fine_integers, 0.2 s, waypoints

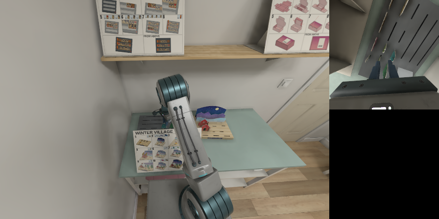R 575 113 132, -1 1 -100, 87 48 0, 22. Base. Head -3 43. Camera 7 146 810, 73 -4 -68, -5 -100 0
57518,11277,13232,-15888,-26969,-74,2223,0,0,0,-486,7511

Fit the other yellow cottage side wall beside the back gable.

57274,16890,12400,-17840,-25717,-104,2223,-8,0,-1,-479,7512
